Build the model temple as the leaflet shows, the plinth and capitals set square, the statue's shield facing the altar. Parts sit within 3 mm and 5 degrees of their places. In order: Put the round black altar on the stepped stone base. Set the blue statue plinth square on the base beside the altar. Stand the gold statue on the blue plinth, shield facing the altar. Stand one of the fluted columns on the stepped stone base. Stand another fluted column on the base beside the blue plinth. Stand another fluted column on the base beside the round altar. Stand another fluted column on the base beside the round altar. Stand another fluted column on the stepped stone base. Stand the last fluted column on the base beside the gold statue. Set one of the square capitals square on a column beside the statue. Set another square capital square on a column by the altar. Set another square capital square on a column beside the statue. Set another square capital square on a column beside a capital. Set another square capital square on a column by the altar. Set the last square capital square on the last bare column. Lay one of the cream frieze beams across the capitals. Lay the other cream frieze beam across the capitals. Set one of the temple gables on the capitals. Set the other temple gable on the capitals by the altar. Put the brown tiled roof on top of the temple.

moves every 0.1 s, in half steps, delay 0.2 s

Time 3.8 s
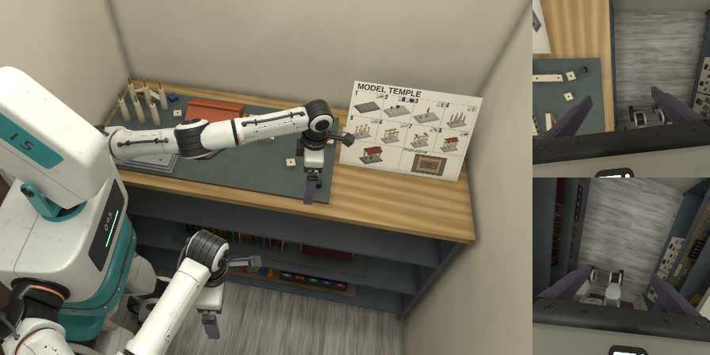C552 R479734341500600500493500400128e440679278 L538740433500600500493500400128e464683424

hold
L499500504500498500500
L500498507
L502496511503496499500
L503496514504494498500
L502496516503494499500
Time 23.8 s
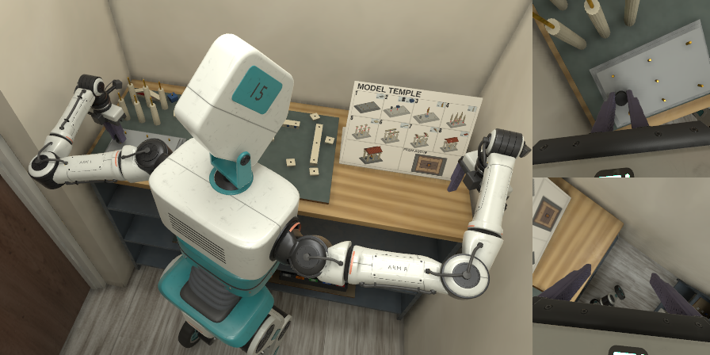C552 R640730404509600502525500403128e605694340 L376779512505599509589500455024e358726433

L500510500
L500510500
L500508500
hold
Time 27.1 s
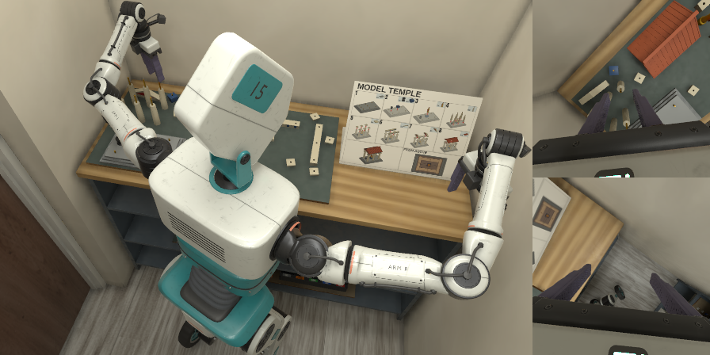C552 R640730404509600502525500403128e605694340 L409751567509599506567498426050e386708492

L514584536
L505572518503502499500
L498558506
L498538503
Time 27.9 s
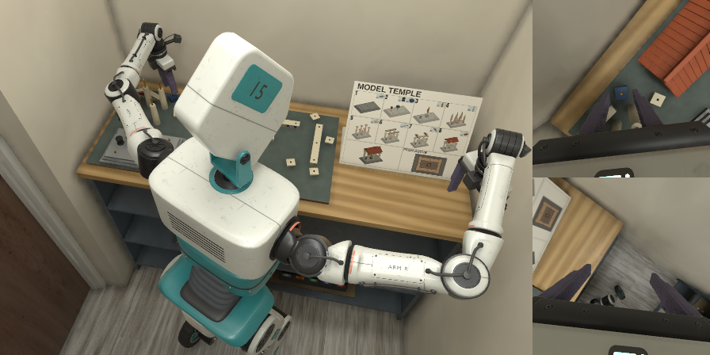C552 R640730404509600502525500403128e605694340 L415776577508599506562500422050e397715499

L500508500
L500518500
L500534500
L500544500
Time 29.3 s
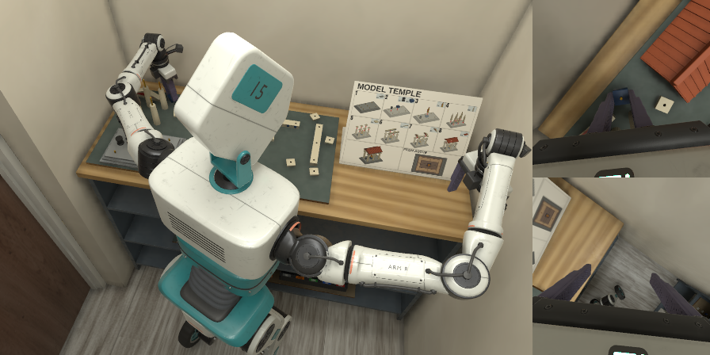C552 R640730404509600502525500403128e605694340 L414786577508599506562500422032e397719499

L500456500
L500432500
L500410500
L499398497
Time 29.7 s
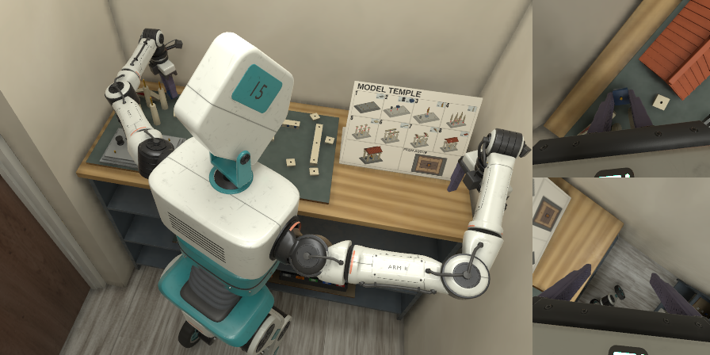C552 R640730404509600502525500403128e605694340 L415779577508599507562500422032e397717499

L498394489500496500500
L494398472500492500500
L484416441499484502500
L477436412498476499500
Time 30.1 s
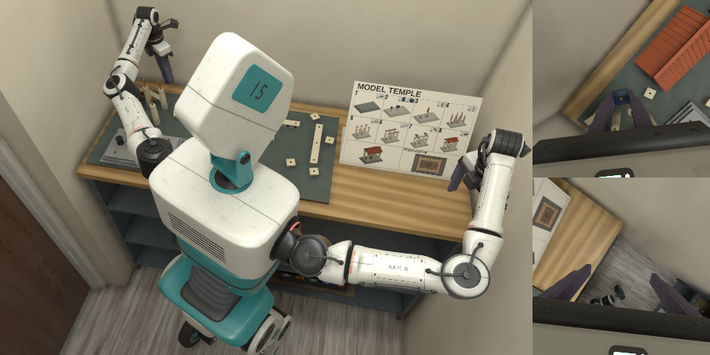C552 R640730404509600502525500403128e605694340 L414757576508599507564500423032e397711500

L471464389498468499500
L468488375497464498500
L469506371497464498500e409496396
L469520371497464498500e421500392
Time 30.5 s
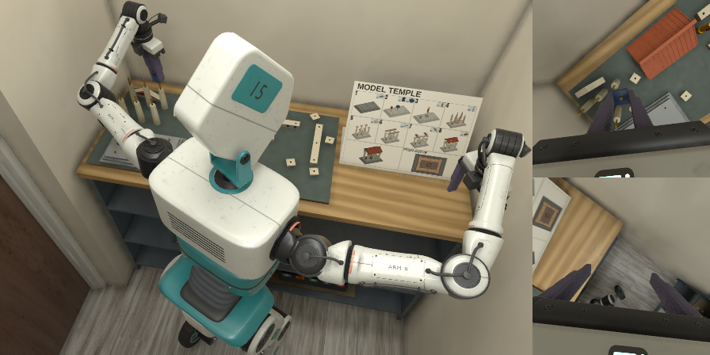C552 R640730404509600502525500403128e605694340 L409745556506599510578502437032e382709489

L469544371497464498500e432502382
L470566372497464498500e443498370
L472586380495466497500e457500373
L477594393495470497500e472502383
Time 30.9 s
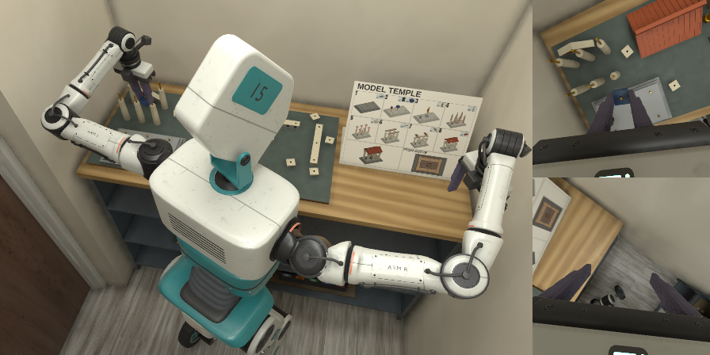C552 R640730404509600502525500403128e605694341 L402751528503599512592502461032e364709464

L485584425497480498500e486502416
L491566456498488499500
L496542481
L499520494
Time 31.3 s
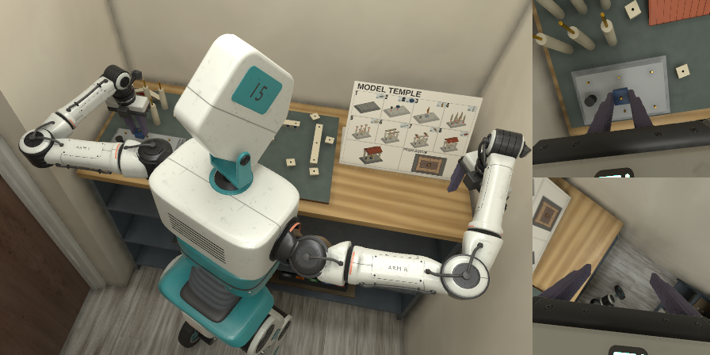C552 R640730404509600502525500403128e605694340 L397770509502599510598500479032e357709439

L500506500
L500502500
hold
hold
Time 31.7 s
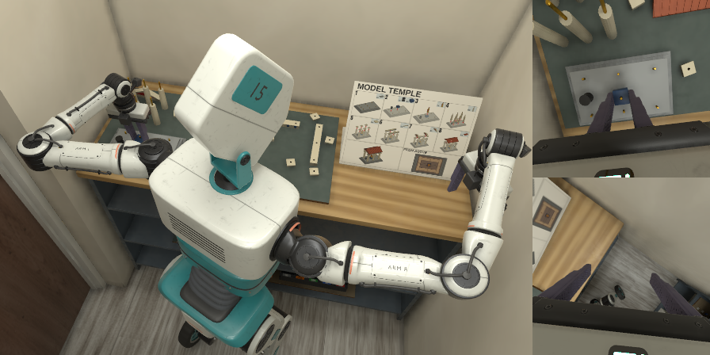C552 R640730404509600502525500403128e605694340 L397774508502599510598500480032e357709436

hold
L498502499
L498506499
L498508499
L500508500
L500510500
L500510500
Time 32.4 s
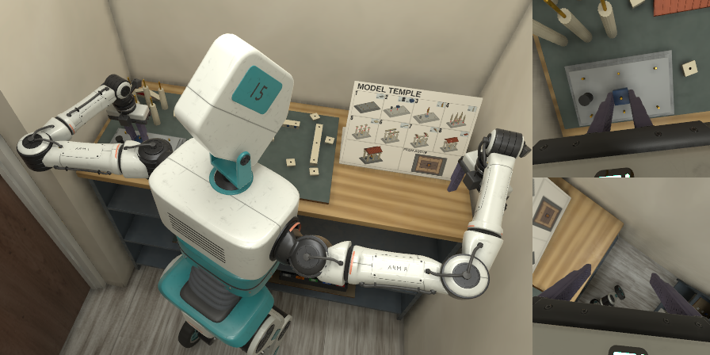C552 R640730404509600502525500403128e605694340 L396775507502599510598500480032e357709436

L500510500
L500510500
L500510500
L500510500
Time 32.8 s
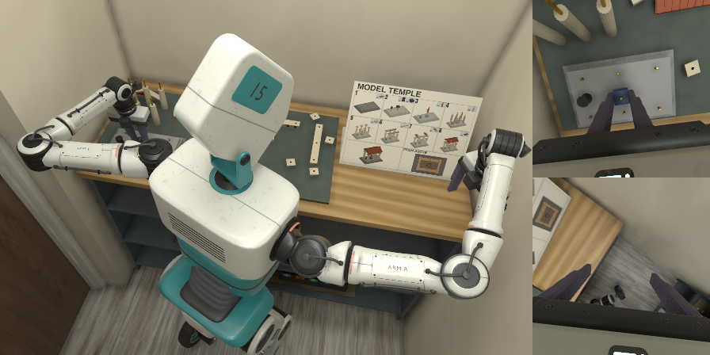C552 R640730404509600502525500403128e605694340 L396777507502599510598500480032e357708436

L500510500
L500508500
L500504500
hold
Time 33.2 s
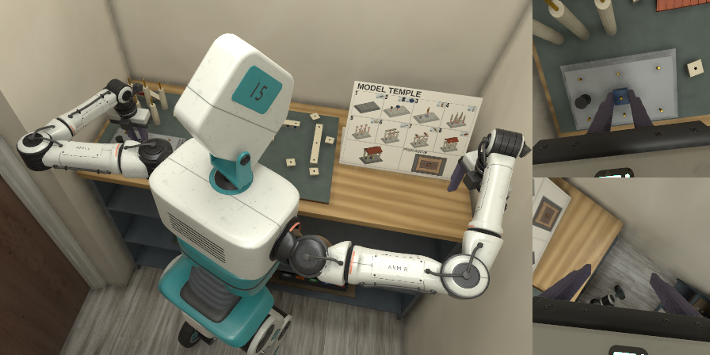C552 R640730404509600502525500403128e605694340 L396780507502599510598500480032e357708436

hold
L500504500500500500511
hold
hold
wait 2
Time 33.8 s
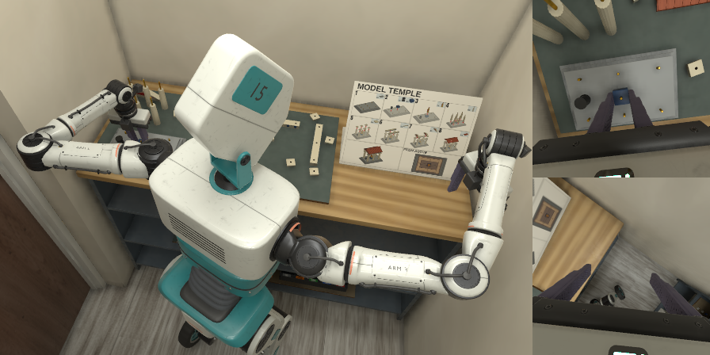C552 R640730404509600502525500403128e605694340 L396780507502599510598500480035e357708436

hold
L500494500
L500488500
L506472502500496500500
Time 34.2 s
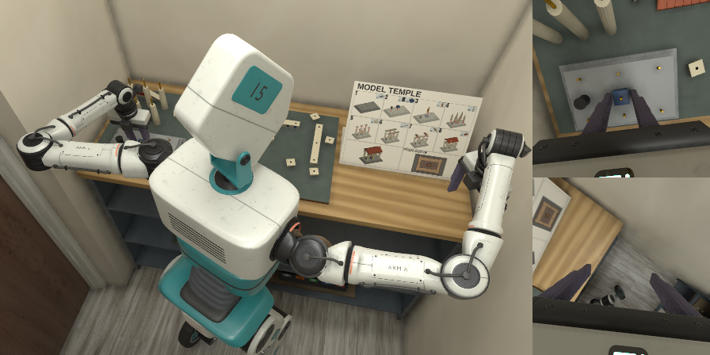C552 R640730404509600502525500403128e605694340 L397780507502599510598500480043e357708436

L516450506500490500500e502502516
L537444513499480502500e502504540
L564454523497464501500e511500577
L586472533496450499500e523498609
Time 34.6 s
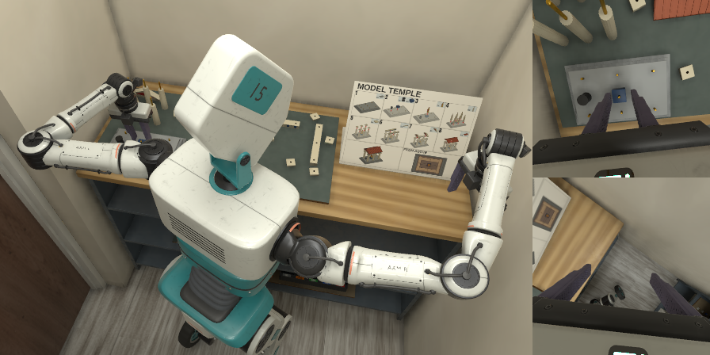C552 R640730404509600502525500403128e605694341 L399772508501599510599500486043e357708437

L601490539496440499500e536504625
L609496542497434498500
L612500541497434498500
L613500540497434498500
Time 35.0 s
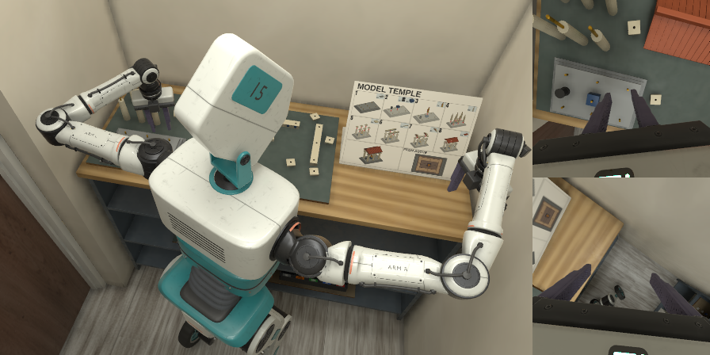C552 R640730404509600502525500403128e605694340 L419767515498600507597500524043e362709459

L613500540498434499500
L612500541499434497500
L615500541499434494500
L615500541499434494500
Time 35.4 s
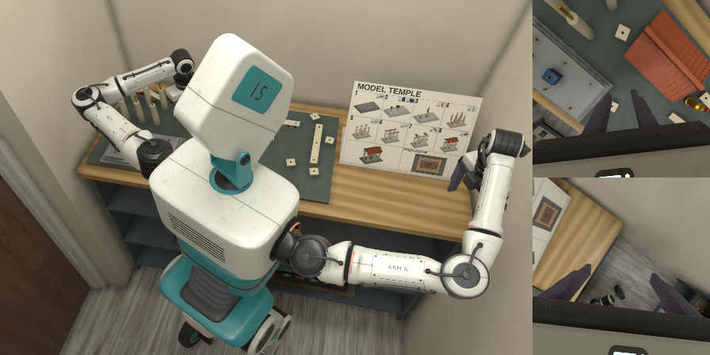C552 R640730404509600502525500403128e605694340 L443767524496600503573501568043e378711485

L614500542501436496500e597500560
L612500541501436496500
L609498542501436496500
L594500536502446497500
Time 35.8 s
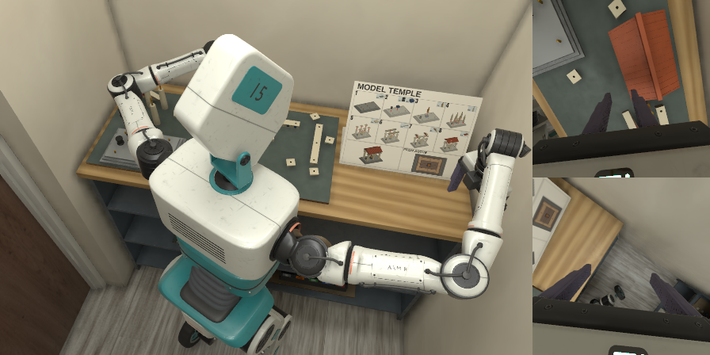C552 R640730404509600502525500403128e605694341 L468767533497600500532501595043e400712501

L570500528503460495500
R500500500 L544500517503474495500
L519500511504488498500
hold
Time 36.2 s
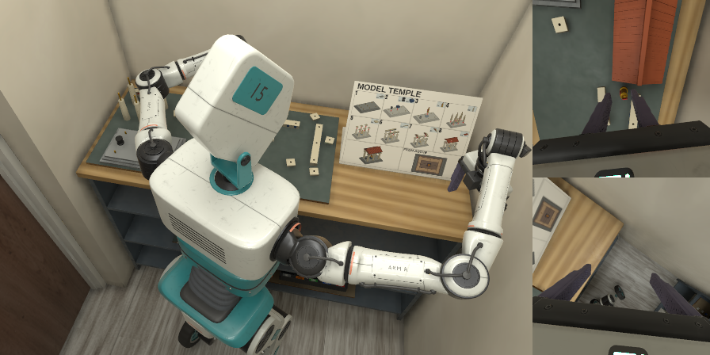C552 R640730404509600502525500403128e605694341 L486767539500600499496501600043e419713507

L501500503500500500500
hold
L500500500
hold
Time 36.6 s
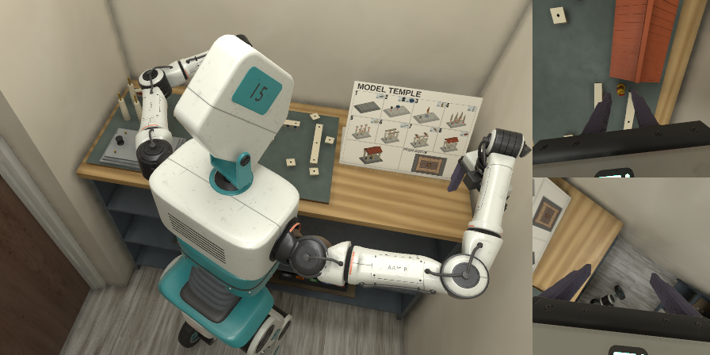C552 R640730404509600502525500403128e605694341 L488767540500600500493500600043e422713508

L500502500
L501508498500502500500
L501520498500504500500
L500536500
L500550500
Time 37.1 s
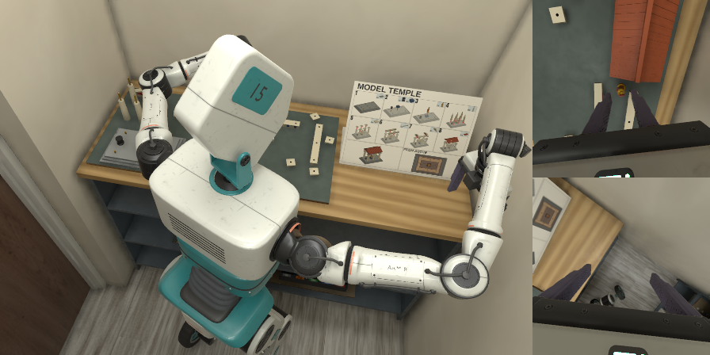C552 R640730404509600502525500403128e605694341 L488768540500600500494500600043e422713508

L500558500
L500560500
L500556500e497514498
L500542500
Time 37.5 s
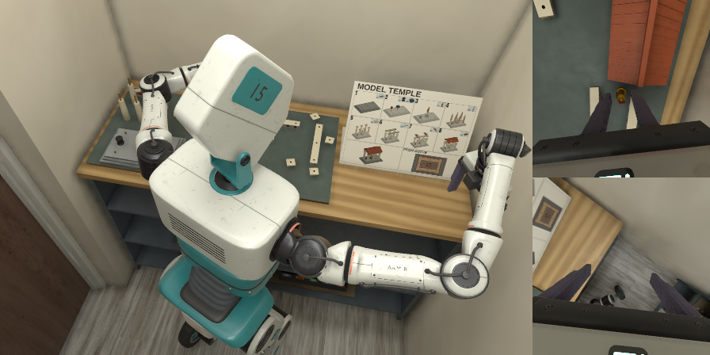C552 R640730404509600502525500403128e605694341 L488780540500600500495500600043e421717508

L498524499
L500512500501500498470
hold
L500500500
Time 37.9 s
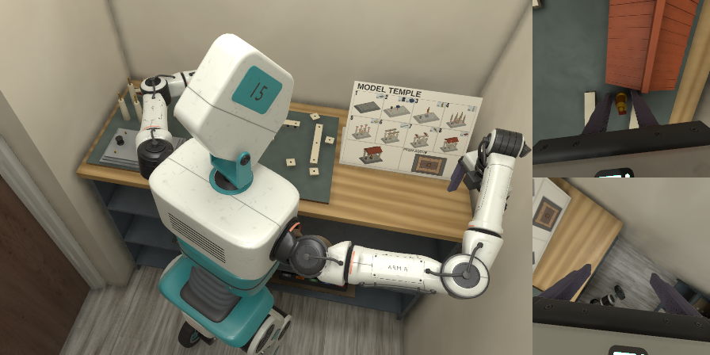C552 R640730404509600502525500403128e605694341 L488787540500600500495500600043e421720507

hold
hold
hold
hold
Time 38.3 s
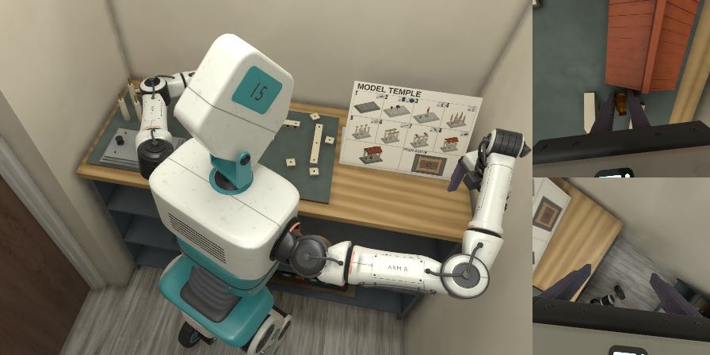C552 R640730404509600502525500403128e605694341 L488788540500600500495500600023e420720507

hold
L500496500
L500488500
L500468500
L498444499
L489432498500506500500
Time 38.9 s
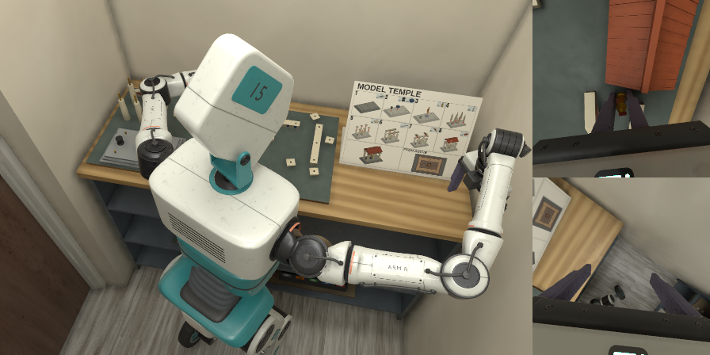C552 R640730404509600502525500403128e605694341 L488787540500600500495500600023e420720507

L474438492499514502500
L448454480499528502500
L419476470499546502500
L397492463500558500500
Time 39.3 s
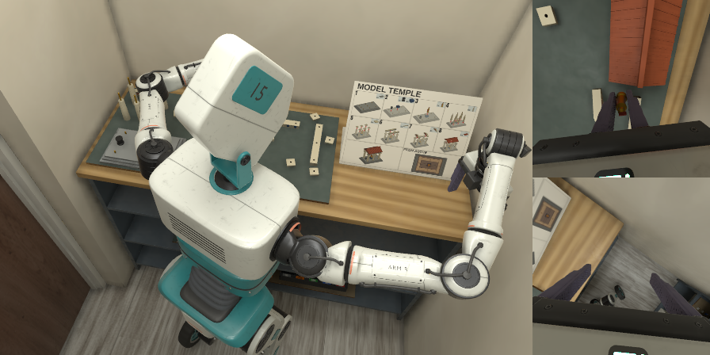C552 R640730404509600502525500403128e605694341 L485774539500600500500500600023e418715507

L385500459497564501500
L382500457497568501500
L382502457497568501500
L382500457499568502500
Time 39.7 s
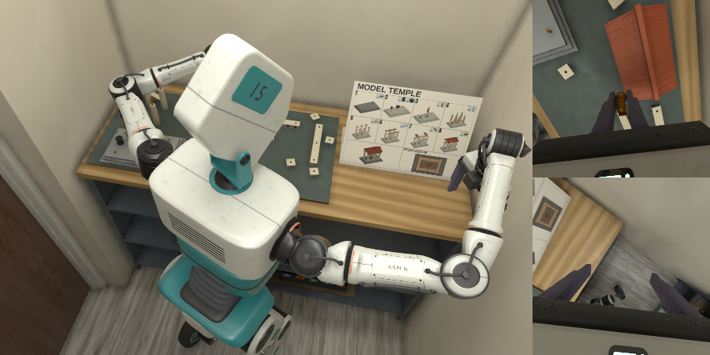C552 R640730404509600502525500403128e605694341 L465770532501600501540499592023e397714499

L382502457499568502500
L382502457499568502500
L382500457499568502500e430484403
L382500457499568502500
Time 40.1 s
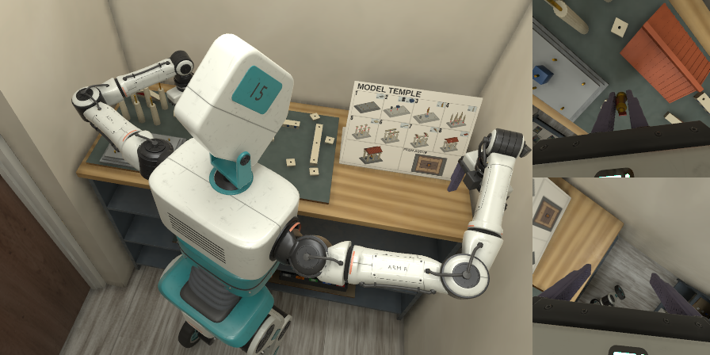C552 R640730404509600502525500403128e605694341 L439771523501600501580499560023e375711482

L384500458499566502500
L390500460499562502500
L404500464499556502500
L428502474499542502500e487502441
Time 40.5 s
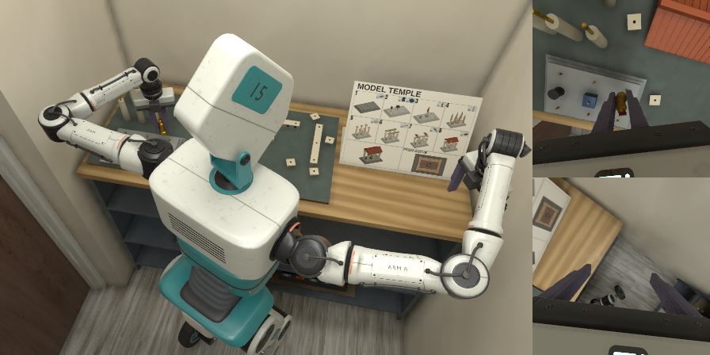C552 R640730404509600502525500403128e605694341 L413771514501600501599499514023e361707458

L458504487499526502500
L482504495499512502500
hold
hold
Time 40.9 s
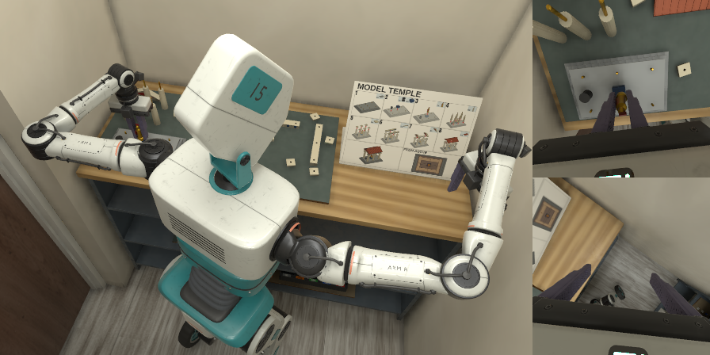C552 R640730404509600502525500403128e605694341 L397771508501600500598499482023e358707444

hold
L501502503
L501506503500498500500
L501506503500496500500
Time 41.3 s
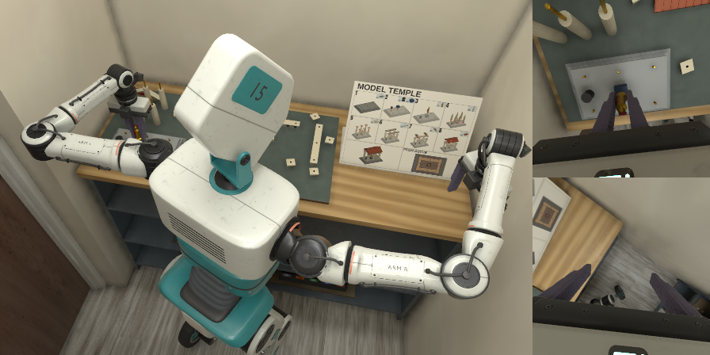C552 R640730404509600502525500403128e605694341 L397771508500600500598500480023e358707443

L499506502
L499508502
L500508500
L500508500
